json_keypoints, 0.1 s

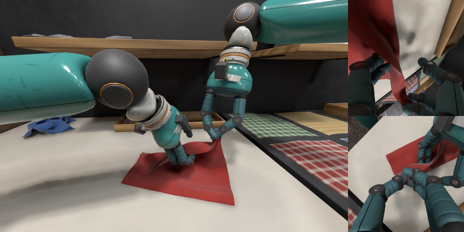R 425 -126 114, -26 22 -94, 62 78 1, 0, tips 0 -2 145, 12 2 147, -12 4 147. L 461 -70 58, 42 -50 -76, 79 -21 58, 45, tips 0 32 145, 12 -30 146, -12 -31 146. Base. Head -5 22. Camera 200 -8 250, 92 -8 -38, -9 -100 0
{"right": {"points": [456.1, -152.0, 226.8, 418.5, -133.5, 113.9, 431.0, -117.9, 114.1], "thumb": [0.0, -2.3, 144.8], "index": [11.5, 1.6, 146.6], "middle": [-11.5, 3.7, 147.3]}, "left": {"points": [410.3, -9.6, 148.8, 486.6, -76.4, 76.9, 435.4, -62.7, 39.2], "thumb": [0.0, 31.7, 145.4], "index": [11.5, -30.3, 146.4], "middle": [-11.5, -30.6, 146.3]}, "base": [0.0, 0.0, 0.000], "head": [-0.088, 0.386]}

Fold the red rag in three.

{"right": {"points": [456.4, -152.1, 226.7, 418.5, -133.6, 113.9, 431.0, -118.0, 114.1], "thumb": [0.0, 21.7, 129.3], "index": [11.5, -18.3, 135.4], "middle": [-11.5, -17.3, 135.4]}, "left": {"points": [402.2, -4.8, 153.1, 483.9, -72.3, 88.0, 435.6, -59.4, 46.5], "thumb": [0.0, 31.5, 145.3], "index": [11.5, -31.1, 146.7], "middle": [-11.5, -30.5, 146.2]}, "base": [0.0, -0.1, 0.000]}
